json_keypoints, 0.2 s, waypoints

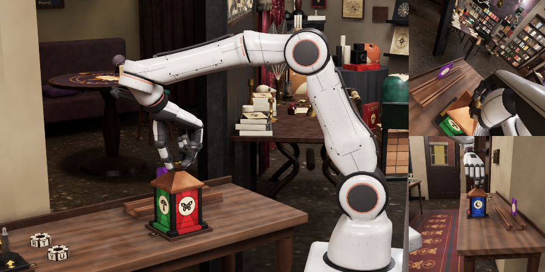R 549 -111 190, 0 -2 -100, -49 -87 2, 13, tips 24 52 175, 33 89 176, 5 84 172, -14 57 94, -30 56 85. Camera 29 1544 664, 25 -94 -22, -97 -25 -1
{"arm": {"points": [549.3, -108.0, 309.5, 557.4, -96.3, 189.2, 541.2, -125.3, 189.9], "thumb": [23.9, 52.3, 174.9], "index": [32.9, 89.5, 175.6], "middle": [5.2, 84.3, 172.0], "ring": [-13.8, 57.3, 93.7], "little": [-29.9, 55.7, 84.8]}}

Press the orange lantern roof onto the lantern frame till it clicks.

{"arm": {"points": [550.1, -109.1, 311.3, 554.8, -102.8, 191.1, 544.8, -120.6, 191.5], "thumb": [24.8, 74.9, 166.6], "index": [31.1, 77.6, 171.8], "middle": [6.1, 77.2, 169.6], "little": [-30.4, 55.7, 84.8]}}
